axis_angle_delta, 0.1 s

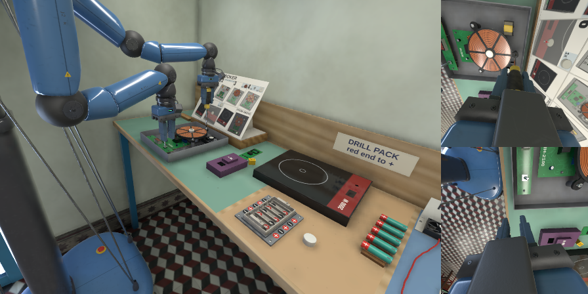R 350 -138 972, 0 0 -100, 99 15 0, 24. L 642 1 1047, 0 0 -100, 100 -9 0, 30. Base. Camera -3 -820 1295, 61 66 -43, 76 -65 7

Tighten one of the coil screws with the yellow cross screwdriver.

right position: 0.0 0.0 0.0
left position: 0.0 -0.1 0.0; rotation: 0.00 0.00 1.00 26.0; gripper: 0.0
